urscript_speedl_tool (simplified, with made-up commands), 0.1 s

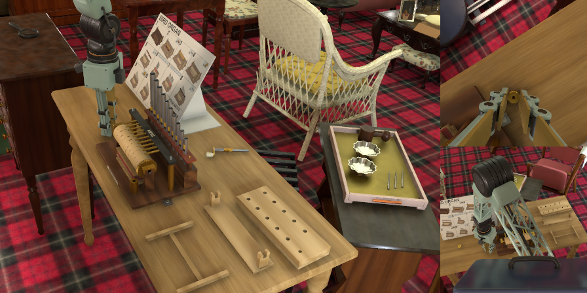R -304 838 1287, 0 100 0, 17 0 98, 23. Camera 1648, 4 57 82, 100 -7 0

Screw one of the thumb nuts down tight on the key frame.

speedl(in_tool([-0.006, -0.003, -0.039, 0.00, 0.00, 0.00]), a=5)
rq_move(228)
